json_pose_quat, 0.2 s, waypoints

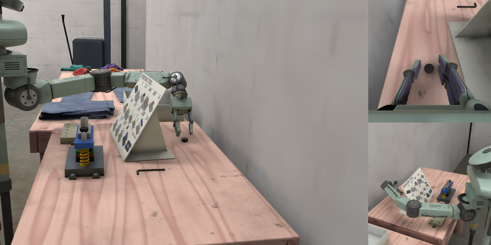R 748 -407 49, -29 -66 -70, -92 40 0, 41. Base. Camera -191 -1710 497, 56 79 -25, 82 -58 4
{"arm": {"position": [0.748, -0.407, 0.049], "rotation": [0.326, 0.506, -0.770, 0.213], "gripper": 0.041}, "base": [0.000, 0.000, 0.000]}

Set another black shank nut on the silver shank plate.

{"arm": {"position": [0.748, -0.408, 0.041]}}
